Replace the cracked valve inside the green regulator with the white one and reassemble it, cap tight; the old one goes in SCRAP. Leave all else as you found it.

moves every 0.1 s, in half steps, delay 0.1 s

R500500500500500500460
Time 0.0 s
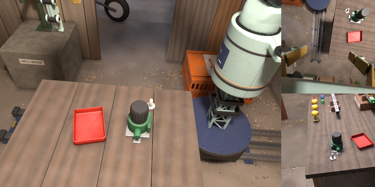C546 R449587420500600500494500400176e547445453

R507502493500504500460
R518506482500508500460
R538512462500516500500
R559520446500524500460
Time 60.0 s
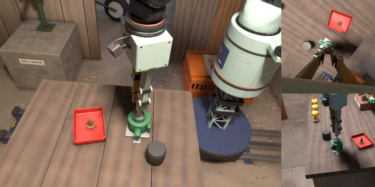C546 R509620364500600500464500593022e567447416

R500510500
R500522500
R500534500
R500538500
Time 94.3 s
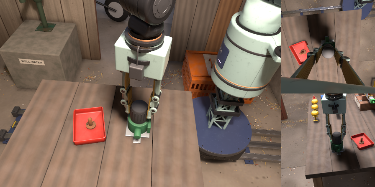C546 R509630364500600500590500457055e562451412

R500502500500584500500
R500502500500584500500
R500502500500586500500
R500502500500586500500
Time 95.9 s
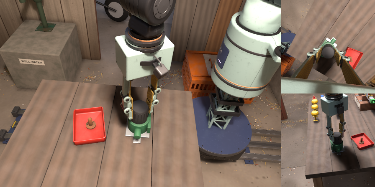C546 R509630364500600500405500470055e562451412

R500502500500542500500
R500500500500536500500
R500500500500530500500
hold
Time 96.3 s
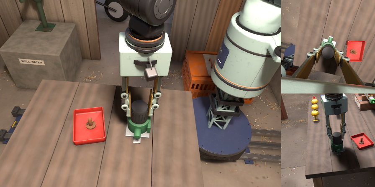C546 R509630364500600500400500497055e562451412

hold
R500500500500506500514
hold
hold
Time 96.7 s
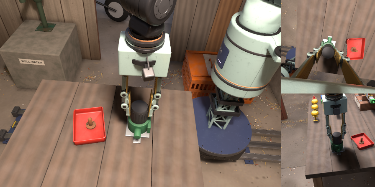C546 R509630364500600500400500501058e562451412

hold
R500500500500500500531
R500488500
R500472500
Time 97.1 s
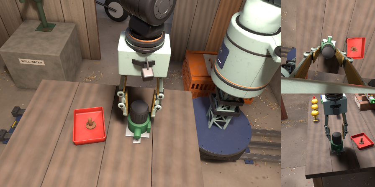C546 R509630364500600500400500502085e563451412

R500442500
R500418500
R500402498
R500402500
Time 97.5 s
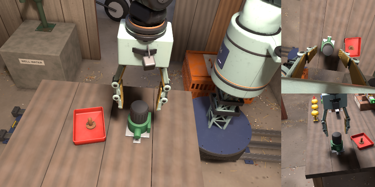C546 R509617364499600499400499502100e570444419

R500420500
R498440500
R498468498
R500488500
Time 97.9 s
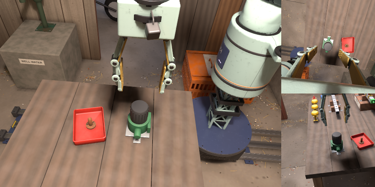C546 R509602363499600499400499502100e575438424

hold
hold
hold
hold
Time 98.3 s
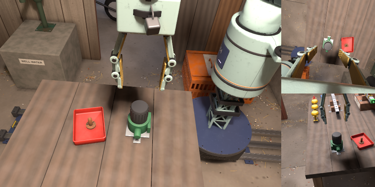C546 R509601364500600500400500502100e575438424

hold
hold
hold
hold
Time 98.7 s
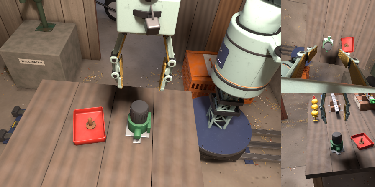C546 R509601364500600500400500502100e575438424

hold
hold
hold
hold
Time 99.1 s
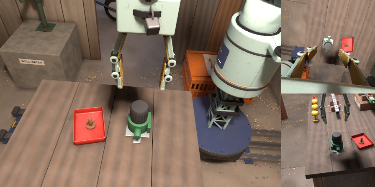C546 R509601364500600500400500502100e575438424

done
